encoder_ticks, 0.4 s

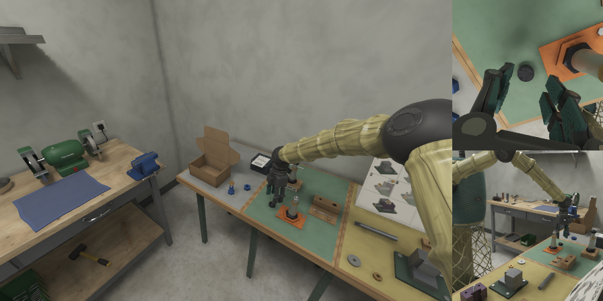R joints 117 -16 35 73 -32 -50 91, 776 238 77, 0 0 -100, -62 -78 0, 52. Torso joints 732. Camera 123 54 723, 69 51 -52, 59 -81 0
3375,1865,2445,2879,1683,1478,3080,52,732

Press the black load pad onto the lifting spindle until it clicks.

3352,1858,2441,2870,1667,1489,3038,52,732
